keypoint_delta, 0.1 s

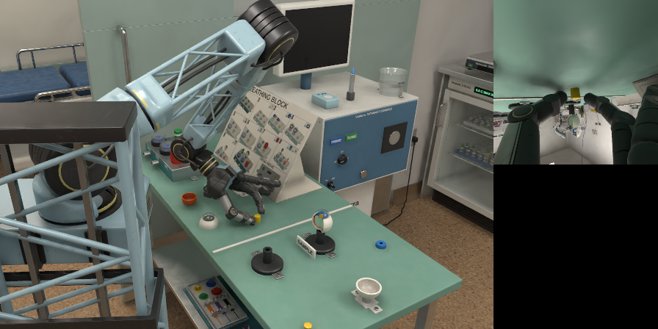R 24 764 1211, 70 63 -32, 53 -16 83, 31, tips 0 -29 176, 30 122 159, 0 25 178, -30 123 159. Base. Camera 790, 0 45 89, 100 0 0

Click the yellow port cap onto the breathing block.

R499497500498501496503500504t500498500i500503497m500500500r500503497
